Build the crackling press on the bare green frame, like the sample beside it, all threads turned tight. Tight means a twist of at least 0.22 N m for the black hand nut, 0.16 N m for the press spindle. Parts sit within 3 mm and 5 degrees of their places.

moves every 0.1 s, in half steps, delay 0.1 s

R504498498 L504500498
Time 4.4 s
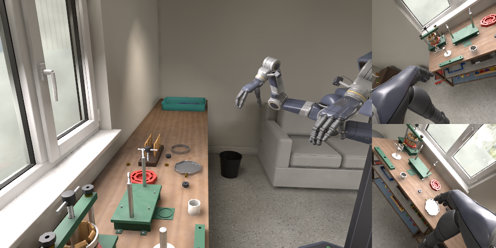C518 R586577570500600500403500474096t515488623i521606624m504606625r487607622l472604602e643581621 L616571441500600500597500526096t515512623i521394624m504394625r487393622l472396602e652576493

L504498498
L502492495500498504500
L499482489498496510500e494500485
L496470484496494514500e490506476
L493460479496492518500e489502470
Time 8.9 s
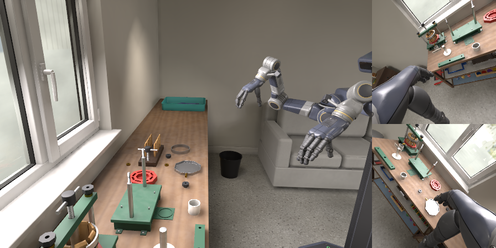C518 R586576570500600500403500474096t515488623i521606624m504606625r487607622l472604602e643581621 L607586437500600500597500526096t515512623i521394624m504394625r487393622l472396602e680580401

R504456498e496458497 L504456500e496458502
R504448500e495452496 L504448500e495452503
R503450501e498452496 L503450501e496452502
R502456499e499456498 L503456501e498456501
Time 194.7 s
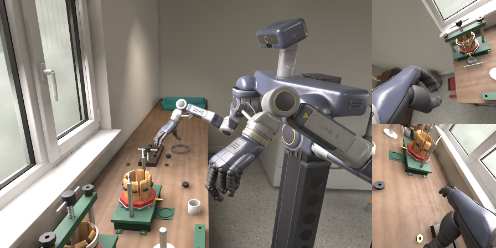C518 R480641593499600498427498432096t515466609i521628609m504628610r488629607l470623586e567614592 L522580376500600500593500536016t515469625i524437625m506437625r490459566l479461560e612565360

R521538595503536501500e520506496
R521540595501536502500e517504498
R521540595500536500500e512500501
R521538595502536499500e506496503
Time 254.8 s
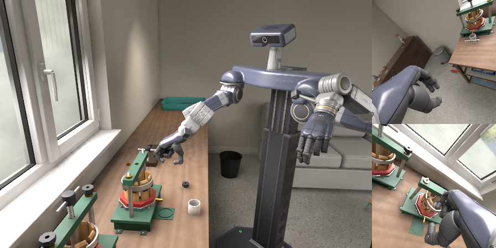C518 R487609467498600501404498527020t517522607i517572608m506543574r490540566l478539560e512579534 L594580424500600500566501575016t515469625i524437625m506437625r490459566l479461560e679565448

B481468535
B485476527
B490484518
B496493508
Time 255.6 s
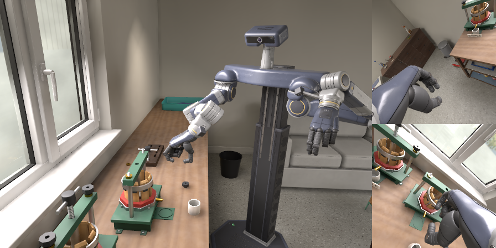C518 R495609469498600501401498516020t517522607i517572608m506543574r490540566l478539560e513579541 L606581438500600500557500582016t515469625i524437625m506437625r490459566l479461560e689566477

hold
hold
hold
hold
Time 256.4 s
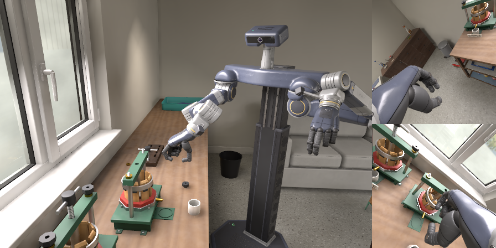C518 R492609472498600501401498514021t517522607i517572608m506543574r490540566l478539560e511580542 L606581439500600500557500582016t515469625i524437625m506437625r490459566l479461560e689565477

R416496560499472498500
R414498568499468498500e432522590
R417500571500464500500e439520595
R418502572500464500500e450522599
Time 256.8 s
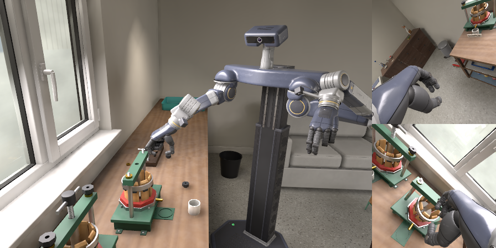C518 R471608487499600501401499489021t517522607i517572608m506543574r490540566l478539560e495586564 L605580439500600500557500582016t515469625i524437625m506437625r490459566l479461560e689566477

R420504576499466498500e462524599
R421506578499466498500e473524598
R425510580500466500500e481522596
R427514584500466500500
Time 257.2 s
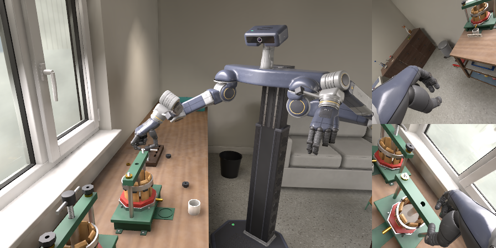C518 R456609502499600500406500466021t517522607i517572608m506543574r490540566l478539560e489590581 L606580439500600500557500582016t515469625i524437625m506437625r490459566l479461560e689566477

R429516585499464498500
R432518586499466498500
R436520588500472500500
R441524590501484502500e509512563
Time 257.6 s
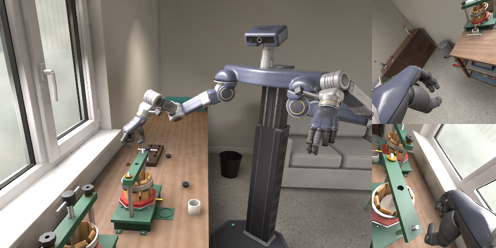C518 R441613521500600500418500443021t517522607i517572608m506543574r490540566l478539560e489595600 L606580439500600500557500582016t515469625i524437625m506437625r490459566l479461560e689566477

R443526589
R446528591
R449530592500500500500
R455534594
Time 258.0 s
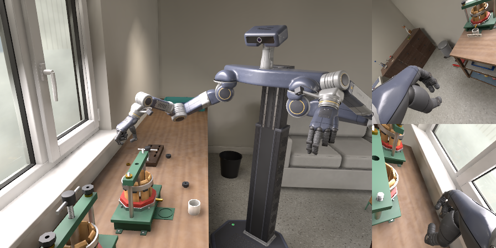C518 R428620541500600500421500439021t517522607i517572608m506543574r490540566l478539560e492599613 L606580439500600500557500582016t515469625i524437625m506437625r490459566l479461560e689566477

R457538595e518512543
R462540595e519510540
R466542595e520512534
R471544595500500500500
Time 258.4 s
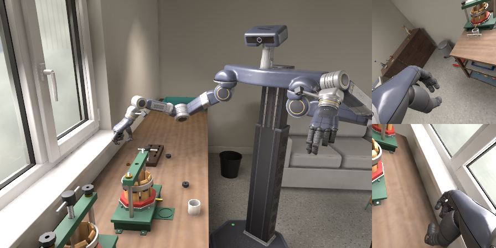C518 R418630565500600500421500439021t517522607i517572608m506543574r490540566l478539560e498603625 L605580439500600500557500582016t515469625i524437625m506437625r490459566l479461560e689565477

R475548594
R480554592
R485556592
R490562589
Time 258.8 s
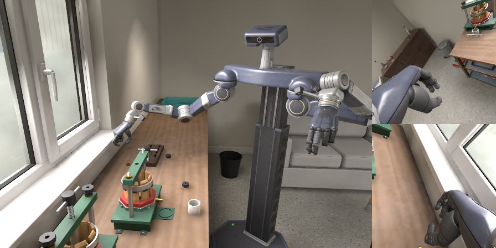C518 R414642586500600500421500439021t517522607i517572608m506543574r490540566l478539560e503607630 L605580439500600500557500582016t515469625i524437625m506437625r490459566l479461560e689566477

R496568583
R502576576
R505580565e518516509
R504580543
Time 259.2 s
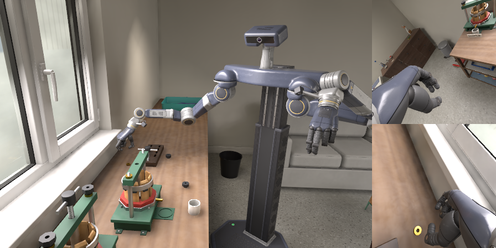C518 R413656601500600500421500439021t517522607i517572608m506543574r490540566l478539560e507610632 L605580439500600500557500582016t515469625i524437625m506437625r490459566l479461560e689566477

R504576525
R505560509
R504542503
R503520501
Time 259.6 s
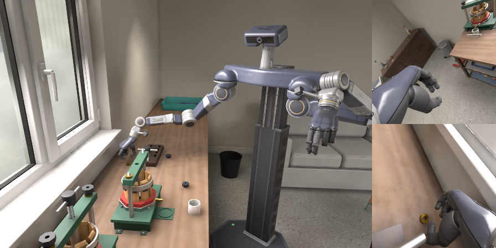C518 R414672606500600500421500439021t517522607i517572608m506543574r490540566l478539560e509613630 L605580439500600500557500582016t515469625i524437625m506437625r490459566l479461560e689566477

R501504502
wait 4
R502498499
hold
R504498498
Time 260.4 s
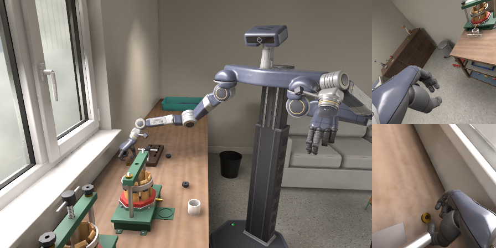C518 R414673606500600500421500439021t517522607i517572608m506543574r490540566l478539560e509614630 L605580439500600500557500582016t515469625i524437625m506437625r490459566l479461560e689566477

hold
hold
hold
R500512500
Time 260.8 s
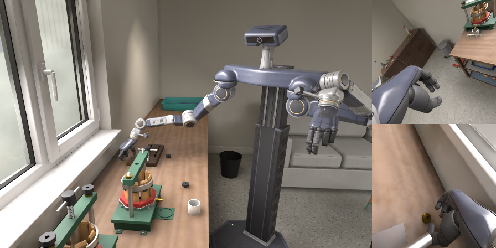C518 R414673605500600500421500439021t517522607i517572608m506543574r490540566l478539560e510614630 L605580439500600500557500582016t515469625i524437625m506437625r490459566l479461560e689566477

R500526500
R502532499
R502532499
R502526499
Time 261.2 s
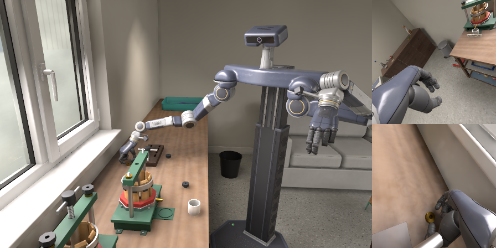C518 R414679605500600500421500439021t517522607i517572608m506543574r490540566l478539560e509614628 L605580439500600500557500582016t515469625i524437625m506437625r490459566l479461560e689566477

R502518499
hold
Ri500501500
Rt500504500i500496500
R503502501t500505500i500495500
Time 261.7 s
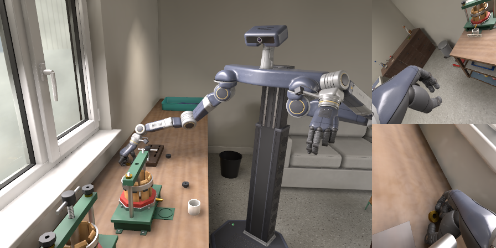C518 R414682605500600500421500439021t517522607i517572607m506543574r490540566l478539560e508615626 L606580439500600500557500582016t515469625i524437625m506437625r490459566l479461560e689566477

Rt501505500
Ri501496501
Ri501496501
Rt500502500i500495501
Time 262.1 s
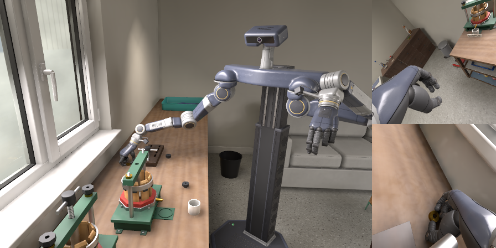C518 R414682605500600500421500439013t517527607i517567607m506543574r490540566l478539560e508615626 L606580439500600500557500582016t515469625i524437625m506437625r490459566l479461560e689566477

Rt500503500i500495500
Rt500500499i500499499
Rt500502498i500498498m500500498r500500498l501500498
Rt500503498m500500497r500500497l501500497
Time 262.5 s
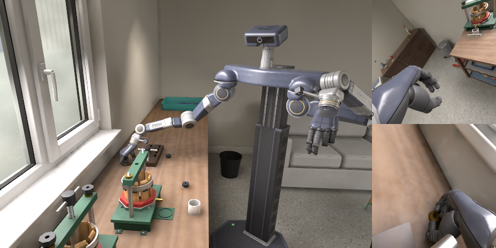C518 R414682605500600500421500439011t517527606i518564607m506543574r490540566l478539560e508615626 L606580439500600500557500582016t515469625i524437625m506437625r490459566l479461560e689566477

Rt500504499i500496499m500500497r500500497
R501492502m500500497r500500497l501500497
R501484502t500502499m500500497r500500497
R501472502i501496499m500500497l500500498
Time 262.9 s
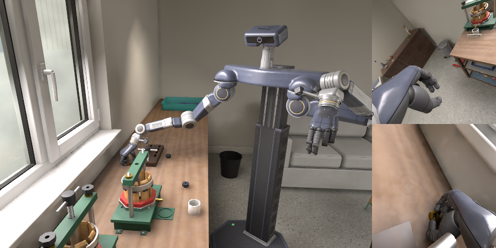C518 R414681605500600500421500439010t517529606i518564608m506543569r490540561l479539556e508615626 L605580439500600500557500582016t515469625i524437625m506437625r490459566l479461560e689566477

R500466500m500500497r500501497l500500498
R502476499
Rm500501498l500501498
hold
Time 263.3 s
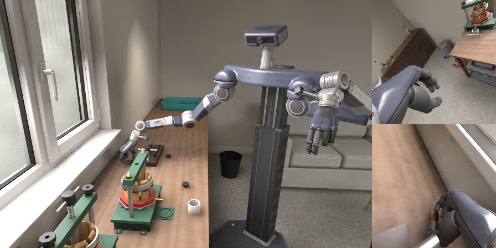C518 R414677605500600500421500439010t517529606i518564608m506544566r490541558l479540553e509615628 L606580439500600500557500582016t515469625i524437625m506437625r490459566l479461560e689566477

Rm500501498r500501499
R501494502
R500474500e499492512
R501450493e499488516
R499432469e497490511
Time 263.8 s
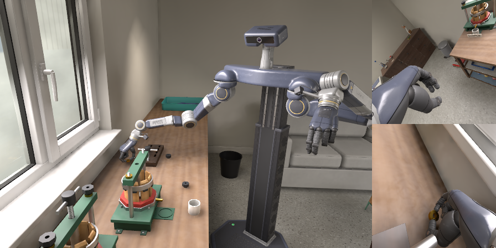C518 R414675605500600500421500439010t517529606i518564608m506545564r490541558l478540553e509614629 L605580439500600500557500582016t515469625i524437625m506437625r490459566l479461560e689566477

R502426444e492492502
R508428426500502500500e491494496
R515434417e491494491
R523438415497502499500e490496489
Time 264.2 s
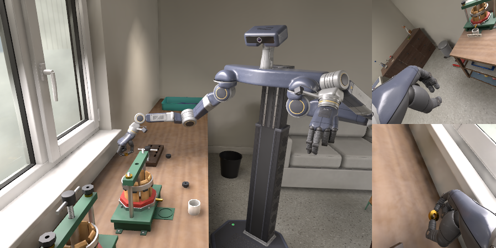C518 R415658591500600500420500440010t517529606i518564608m506545564r490542558l478540553e508612630 L605580439500600500557500582016t515469625i524437625m506437625r490459566l479461560e689565477

R528440415497504499500
R532440415
R535442416500502500500
R539442419500504500500
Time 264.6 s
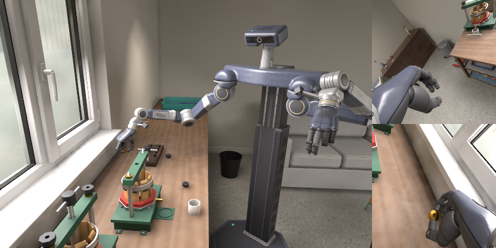C518 R420646574500600499419500441010t517529606i518564608m506545564r490542558l478540553e506612627 L605580439500600500557500582016t515469625i524437625m506437625r490459566l479461560e689565477

R541442420e480488479
R544444420498502501500e476484476
R547446421498502501500e475484470
R548446420499504498500e472480465
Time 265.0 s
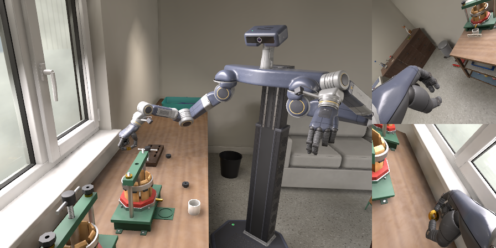C518 R428633556499600499418499443010t517529606i518564608m506545564r490542558l478540553e502610623 L605580439500600500557500582016t515469625i524437625m506437625r490459566l479461560e689565477

R549446422499504498500e471478461
R550446424e472476456
R555446424500502500500e473474453
R555446428498502501500e476472450
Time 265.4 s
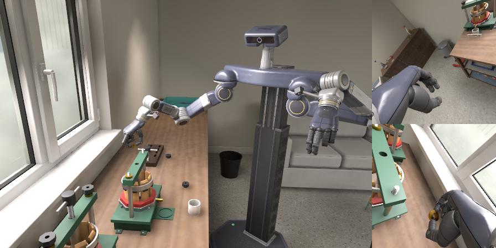C518 R440620535499600499416499445010t517529606i518564608m506545564r490542558l478540553e494603612 L605580439500600500557500582016t515469625i524437625m506437625r490459566l479461560e689565477

R555450433498502501500e477472449
R547460444
R537474458500502500500
R522494477t500501499i500495497r500501499l500501499
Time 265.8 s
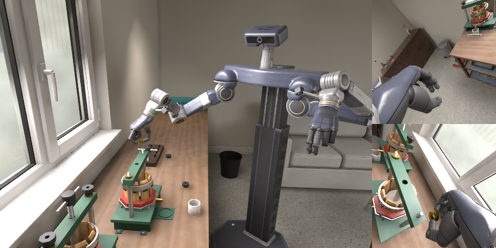C518 R451611521499600498415498447010t517529606i518564608m506545564r490542558l478540553e490598602 L606580439500600500557500582016t515469625i524437625m506437625r490459566l479461560e689566477

R510514493499500498500
R503514501
hold
hold
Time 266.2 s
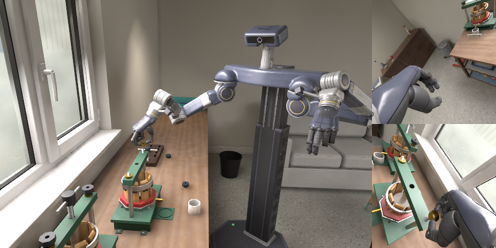C518 R453612519499600498415499447011t518529606i518564607m506545564r490542557l478541552e491599601 L606580439500600500557500582016t515469625i524437625m506437625r490459566l479461560e689566477

hold
hold
hold
R500500504
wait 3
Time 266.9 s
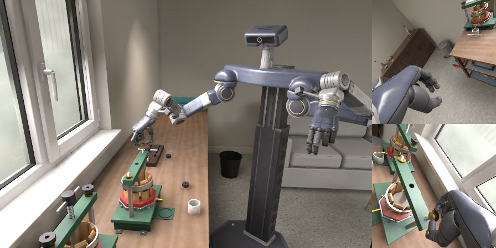C518 R453612519499600498415499447011t518529606i518564607m506545564r490542557l478541552e491600601 L606580439500600500557500582016t515469625i524437625m506437625r490459566l479461560e689566477

R498506501
R498512501501500497500
R498514501
R496512502501500497500
R499510503501500497500
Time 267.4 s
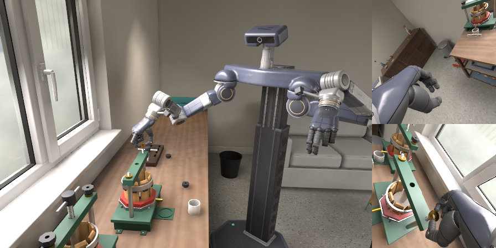C518 R452615519501600499415500447011t518529606i518564607m506545564r490542557l478541552e491600601 L606580439500600500557500582016t515469625i524437625m506437625r490459566l479461560e689566477

R501506502
R501506502
R501506502
R501508502
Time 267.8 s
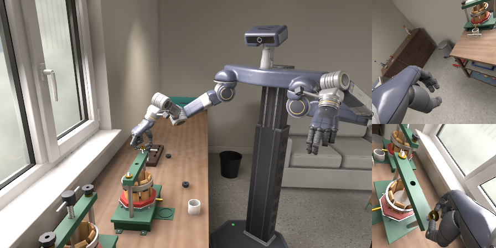C518 R452617519502600499415501447011t518529606i518564607m506545564r490542557l478541552e492601601 L606580439500600500557500582016t515469625i524437625m506437625r490459566l479461560e689566477

R501508502
R499504503
hold
hold
